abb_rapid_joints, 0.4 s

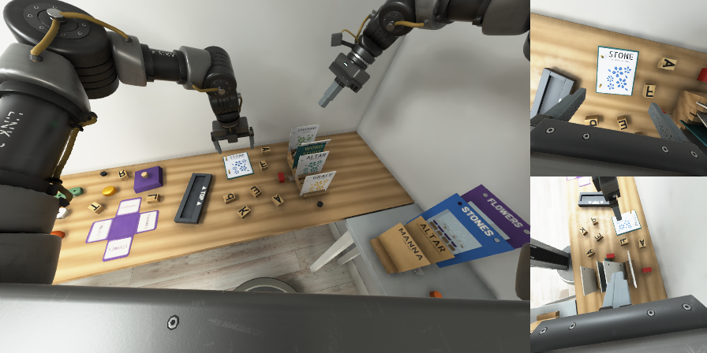R joints 121 19 -134 65 -40 63 -127, 642 -163 1105, -11 49 -86, 97 24 1, 0. L joints 107 11 -119 85 -64 13 -5, 604 126 941, 12 -1 -99, 20 -98 4, 110. Torso joints 714. Base. Camera 124 4 1402, 60 2 -80, 3 -100 0
T_ROB_R: MoveAbsJ [120.7,18.6,-133.7,65.3,-40.0,63.1,-126.6], vmax, fine, tool0;
T_ROB_R: g_MoveTo 0.0;
T_ROB_L: MoveAbsJ [107.4,11.5,-118.6,84.6,-63.9,12.8,-4.7], vmax, fine, tool0;
T_ROB_L: g_MoveTo 110.0;
Set_torso [714.2];
Set_base [0.0,0.0,0.0];

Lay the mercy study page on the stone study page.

T_ROB_R: MoveAbsJ [117.2,32.9,-128.1,81.6,-37.4,42.6,-134.3], vmax, fine, tool0;
T_ROB_R: g_MoveTo 40.0;
T_ROB_L: MoveAbsJ [107.4,11.8,-118.6,84.8,-63.8,12.7,-4.7], vmax, fine, tool0;
Set_base [-0.1,0.0,0.0];
